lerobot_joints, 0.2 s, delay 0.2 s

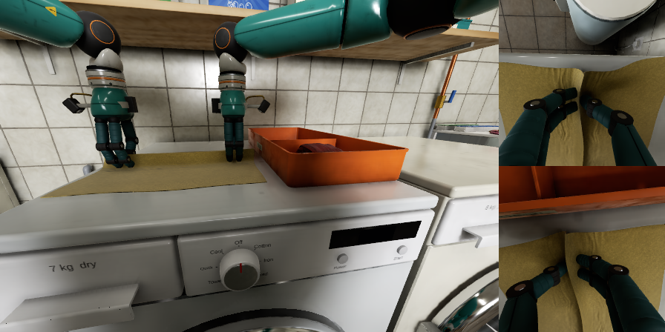R joints 111 38 -77 71 93 -88 -120, 586 -48 17, -1 0 -100, -100 6 1, 12, tips 0 -29 145, 12 0 145, -12 0 146. L joints 112 58 -85 79 -80 82 42, 595 195 17, -1 -1 -100, 100 -4 -1, 0, tips 0 5 146, 12 -12 146, -12 -12 147. Torso joints 399. Base. Head -10 18. Camera 189 -16 120, 94 -16 -31, -17 -99 0
{"right_j1.pos": 111.4, "right_j2.pos": 37.7, "right_j3.pos": -76.6, "right_j4.pos": 70.6, "right_j5.pos": 92.9, "right_j6.pos": -88.2, "right_j7.pos": -119.8, "right_grip.pos": 9, "right_thumb_x.pos": 0.0, "right_thumb_y.pos": -28.9, "right_thumb_z.pos": 144.8, "right_index_x.pos": 11.5, "right_index_y.pos": 0.0, "right_index_z.pos": 145.3, "right_middle_x.pos": -11.5, "right_middle_y.pos": -0.4, "right_middle_z.pos": 145.7, "left_j1.pos": 111.7, "left_j2.pos": 58.0, "left_j3.pos": -85.3, "left_j4.pos": 78.9, "left_j5.pos": -80.1, "left_j6.pos": 81.7, "left_j7.pos": 42.1, "left_grip.pos": 0, "left_thumb_x.pos": 0.0, "left_thumb_y.pos": 5.0, "left_thumb_z.pos": 145.9, "left_index_x.pos": 11.5, "left_index_y.pos": -12.5, "left_index_z.pos": 146.3, "left_middle_x.pos": -11.5, "left_middle_y.pos": -11.6, "left_middle_z.pos": 146.9, "t1.pos": 398.9, "forward.pos": 0.0, "left.pos": 0.0, "turn_left.pos": 0.0, "pan.pos": -9.9, "tilt.pos": 17.9}

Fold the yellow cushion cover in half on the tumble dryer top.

{"right_j1.pos": 111.2, "right_j2.pos": 37.4, "right_j3.pos": -76.8, "right_j4.pos": 70.0, "right_j5.pos": 93.1, "right_j6.pos": -88.3, "right_j7.pos": -120.1, "right_grip.pos": 0, "right_thumb_x.pos": 0.0, "right_thumb_y.pos": 2.2, "right_thumb_z.pos": 133.8, "right_index_x.pos": 11.5, "right_index_y.pos": -20.2, "right_index_z.pos": 134.5, "right_middle_x.pos": -11.5, "right_middle_y.pos": -20.3, "right_middle_z.pos": 134.5, "left_j1.pos": 111.4, "left_j2.pos": 57.9, "left_j3.pos": -85.4, "left_j4.pos": 78.8, "left_j5.pos": -80.2, "left_j6.pos": 81.4, "left_j7.pos": 42.0, "left_grip.pos": 0, "left_thumb_x.pos": 0.0, "left_thumb_y.pos": -23.9, "left_thumb_z.pos": 126.5, "left_index_x.pos": 11.5, "left_index_y.pos": 9.0, "left_index_z.pos": 135.7, "left_middle_x.pos": -11.5, "left_middle_y.pos": 13.1, "left_middle_z.pos": 135.3, "t1.pos": 398.5, "forward.pos": 0.0, "left.pos": 0.1, "turn_left.pos": 0.0, "pan.pos": -9.9, "tilt.pos": 17.9}
